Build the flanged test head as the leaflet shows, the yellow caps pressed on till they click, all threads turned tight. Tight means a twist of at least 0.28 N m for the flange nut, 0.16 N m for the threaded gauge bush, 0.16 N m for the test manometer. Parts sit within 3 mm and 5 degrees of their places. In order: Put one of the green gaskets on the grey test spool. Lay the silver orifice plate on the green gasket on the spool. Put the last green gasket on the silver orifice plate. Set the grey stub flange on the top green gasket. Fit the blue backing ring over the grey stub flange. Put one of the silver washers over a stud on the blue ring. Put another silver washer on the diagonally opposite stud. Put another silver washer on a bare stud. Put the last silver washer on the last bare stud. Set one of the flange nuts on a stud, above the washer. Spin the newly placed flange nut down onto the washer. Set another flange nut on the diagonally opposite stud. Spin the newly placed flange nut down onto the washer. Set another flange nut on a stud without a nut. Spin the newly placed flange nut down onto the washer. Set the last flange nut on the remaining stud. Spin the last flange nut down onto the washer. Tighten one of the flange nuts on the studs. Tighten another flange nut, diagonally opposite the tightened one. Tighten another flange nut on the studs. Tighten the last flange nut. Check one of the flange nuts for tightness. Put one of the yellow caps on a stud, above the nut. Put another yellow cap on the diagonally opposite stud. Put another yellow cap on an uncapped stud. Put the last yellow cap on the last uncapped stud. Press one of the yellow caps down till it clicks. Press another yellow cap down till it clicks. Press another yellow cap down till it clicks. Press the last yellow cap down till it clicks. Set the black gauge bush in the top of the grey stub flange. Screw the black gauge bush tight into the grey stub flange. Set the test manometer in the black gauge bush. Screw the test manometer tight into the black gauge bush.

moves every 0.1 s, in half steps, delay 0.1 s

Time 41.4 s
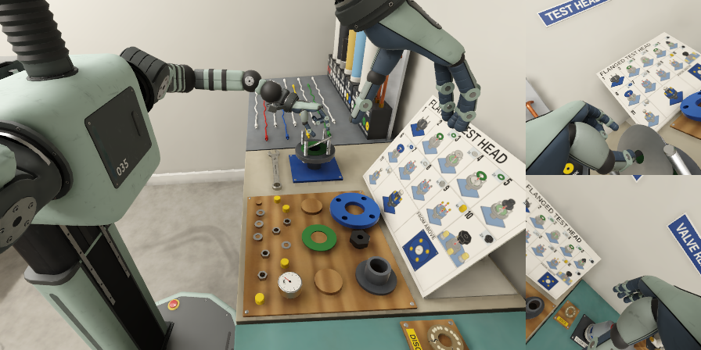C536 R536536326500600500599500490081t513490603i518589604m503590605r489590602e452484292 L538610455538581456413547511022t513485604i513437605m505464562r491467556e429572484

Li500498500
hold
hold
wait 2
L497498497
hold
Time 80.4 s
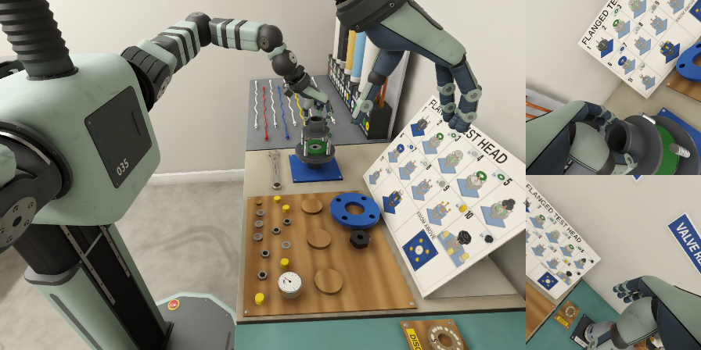C536 R536536325500600500599500490081t513490603i518589604m503590605r489590602e452484292 L534601457500600499400499499041t513490605i520436605m505437605r492464547e449536484

hold
L497496497
L496496494
hold
hold
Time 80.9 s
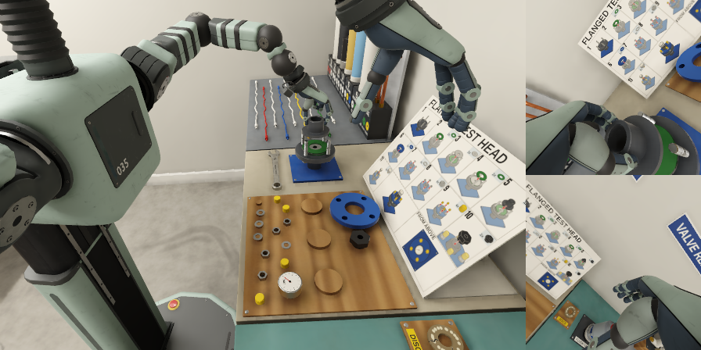C536 R536536326500600500599500490081t513490603i518589604m503590605r489590602e452484292 L534601456500600499400500498041t513490605i520436605m505437605r492464547e449536484

hold
L499500497
L499502497502500501500
L499502497
L499502497503500499500
L497506497
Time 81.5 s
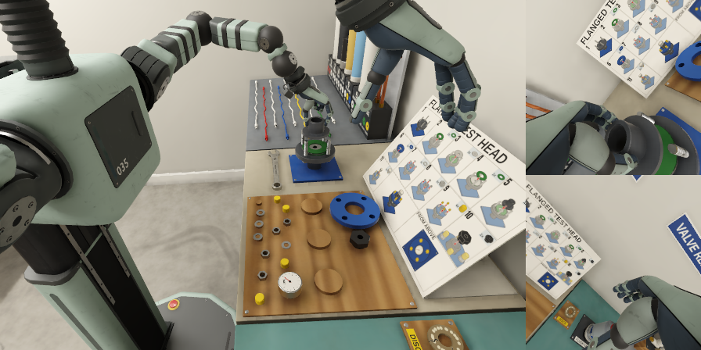C536 R536536326500600500599500490081t513490603i518589604m503590605r489590602e452484292 L535602456499600501400499498041t513490605i520436605m505437605r492464547e450536484

L497508497i498511498m501512496
L496510499
L498512499
L496522499
L497530497
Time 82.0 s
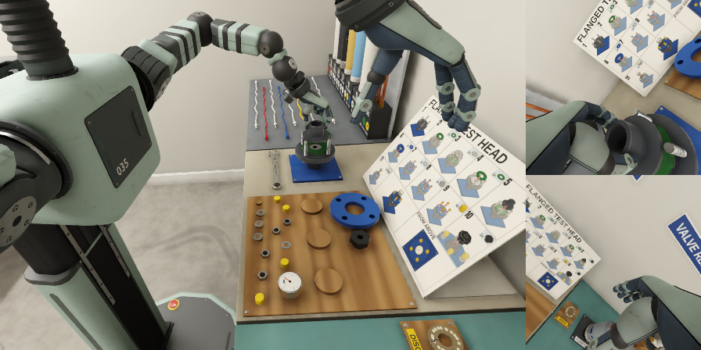C536 R536536326500600500599500490081t513490603i518589604m503590605r489590602e452484292 L534607456500600501400500498041t513490605i520436605m506437605r492464547e451536484

L497532497
L498528499
L498522499
L498514499
L496506499
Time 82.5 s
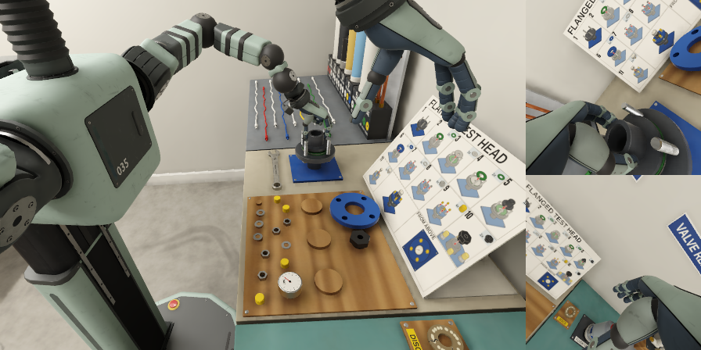C536 R536536326500600500599500490081t513490603i518589604m503590605r489590602e452484292 L534614456500600501400500498041t513490605i520436605m506437605r492464547e452537483

hold
hold
hold
L498496499
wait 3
L498498499t500488499i499506499m500506498
Lt501500500i500501500m500501500
Lt500501500i500499500m500499500
Li500499500
Lt499500500i500499500m500499500
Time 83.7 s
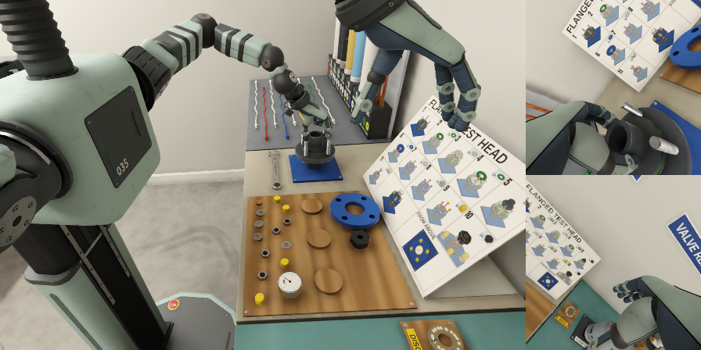C536 R536536326500600500599500490081t513490603i518589604m503590605r489590602e452484292 L535614456500600501400500498045t513493605i520435605m506435605r492464547e452537483

Li500499500m500499500
Lt500504500i500494500m500494500
Lt500507500i500491500m500489500r500501504
Lt500505500m500491500
Lt500501500r500501504
Lt500498500r500501505
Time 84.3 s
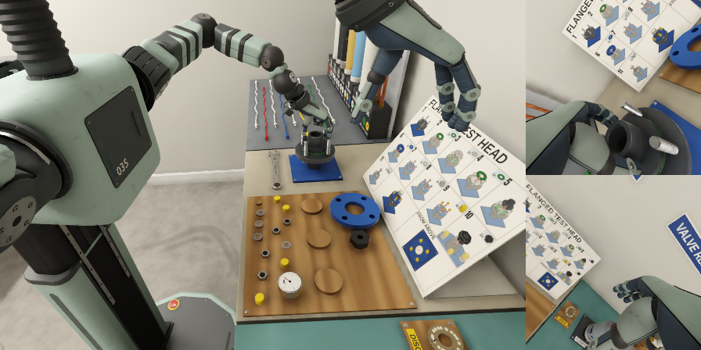C536 R536536326500600500599500490081t513490603i518589604m503590605r489590602e452484292 L535614456500600501400500498060t513498605i520426605m506425606r492465550e452537483

hold
Lr500501504
Lm499500500
hold
hold
L497480497
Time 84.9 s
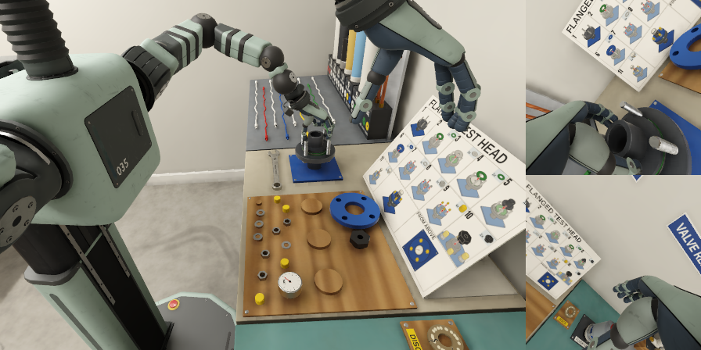C536 R536536326500600500599500490081t513490603i518589604m503590605r489590602e452484292 L535614456500600501400500498059t513497605i520425605m505425605r492466555e452537483

L497464497
L498456499
L498460499
L498476499
hold
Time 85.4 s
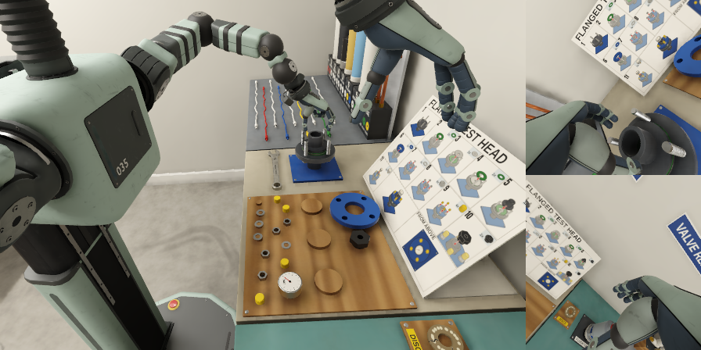C536 R536536325500600500599500490081t513490603i518589604m503590605r489590602e452484292 L535606456500600501400500498059t513497605i520425605m505425605r492466555e451536484

hold
L496498499
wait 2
Lt500501500i499498500m500505499
Lt500505500i497493500m499519492
Lt500511500i495488500m499532477
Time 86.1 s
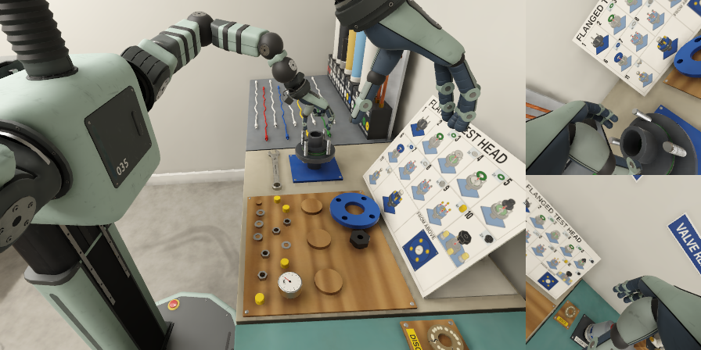C536 R536536326500600500599500490081t513490603i518589604m503590605r489590602e452484292 L534606456500600501400500498058t513497605i519424605m505428605r492466555e451536484

Lt500512499i495489499m500532465
Lt500509498i496493498m502520466
hold
hold
Li499497499m500500497
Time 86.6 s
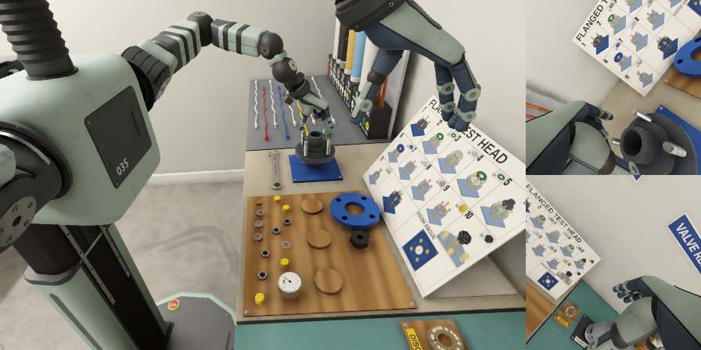C536 R536536326500600500599500490081t513490603i518589604m503590605r489590602e452484292 L534606456500600501400500498058t513510603i513414605m505463565r492466555e451536484

Lt500501500
Lm500500499
Ri499500500m500493500r500498500
Ri497500500m500474495r500479500
Ri496500500m501455478r501453487
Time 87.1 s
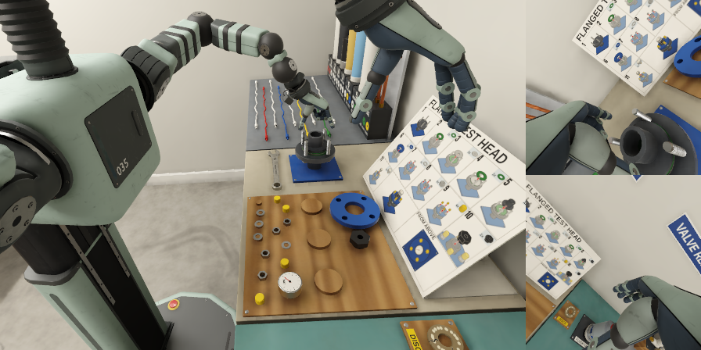C536 R536536326500600500599500490081t513490603i517589604m503586605r489589602e452484292 L534606456500600501400500498061t513511603i513411604m505463563r492466555e451536484

Ri496500500m502455461r502449465
Rm501472463r502465454
Rm501490477r501488467
Rr501498484
Rm500500497r500500495
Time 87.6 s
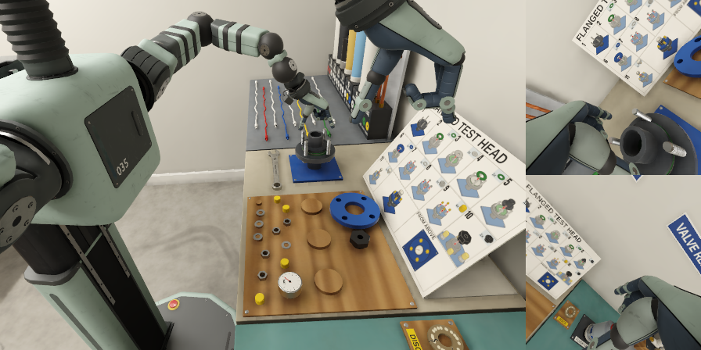C536 R536536326500600500599500490060t513489603i513588604m505537564r491534559e452484292 L534606456500600501400500498061t513511603i513411604m505463563r492466555e451536484

R498502499 L499496497
R501516509503498499500m500500499 L502490490497498501500
R505534519504496500500 L503486482496496500500
R512556530509494499500 L506486474494496500500
R514572540511492500500 L508488469492496499500
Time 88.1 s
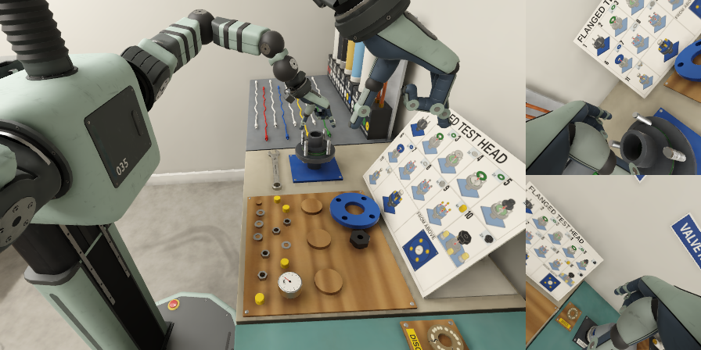C536 R537541329500600502600500492060t513489603i513588604m505537562r491534556e456487291 L535604454499600499400499497061t513511603i513411604m505463563r492466555e453534482

R516582547512492498500 L510490459489496500500
R516586552512490498500 L512494449487496499500
R516586552513490499500 L513500445487494499500
R517586550513490499500 L514506443487494499500
R517588550513492499500 L517508442486494499500
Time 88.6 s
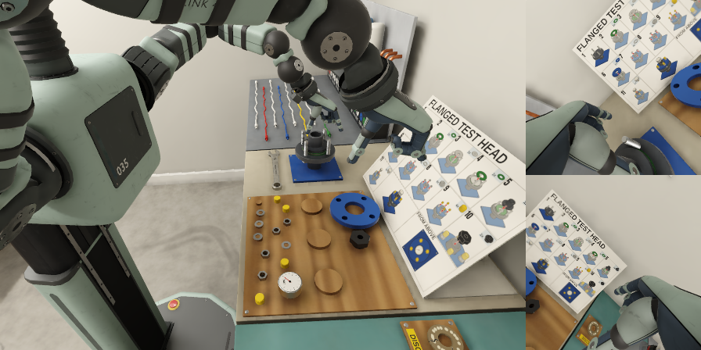C536 R542563343500599513600500500060t513489603i513588604m505537562r491534556e468496292 L539603441500599488400499492061t513511603i513411604m505463563r492466555e460528478

R519586551513492501500 L516512444486494499500e537500478
R519586551513490501500 L516516444486494497500
R517586550513490499500 L513520445486492497500
R517586550513490499500e547570517 L513524447486492497500
R517586550513490501500e545576522 L512530449486494499500
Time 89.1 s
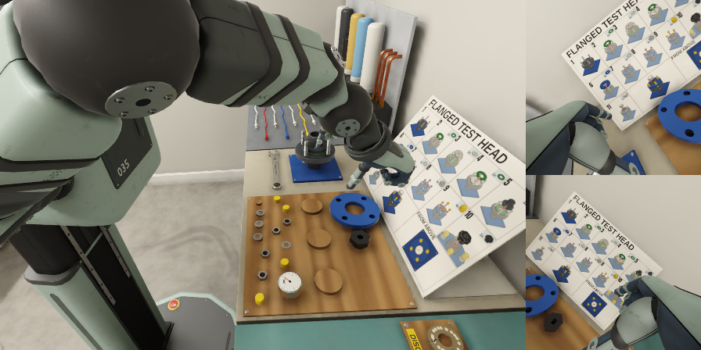C536 R547587357498597525600500509060t513489603i513588604m505537562r491534556e481512297 L544608426503597476401500486061t513511603i513411604m505463563r492466555e470528472

R517586550513492501500 L512534453486494499500
R519586551513492501500 L511536457486494497500
R518586552513490501500 L509538467486494497500
R517586550513490501500 L506540474488494497500
R516582547513492501500 L504538480491496496500
